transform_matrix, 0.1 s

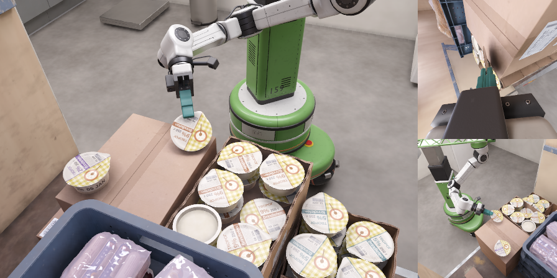R 418 -515 437, 89 -18 -43, -42 8 -90, 2. Camera 1113 -672 1036, -69 20 -70, 34 94 -6
matrix: -0.194 -0.418 0.887 0.418 -0.981 0.081 -0.177 -0.515 0.002 -0.905 -0.426 0.437; gripper: 0.002

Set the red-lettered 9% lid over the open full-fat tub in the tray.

matrix: -0.279 -0.417 0.865 0.453 -0.960 0.120 -0.252 -0.521 0.002 -0.901 -0.434 0.451; gripper: 0.000
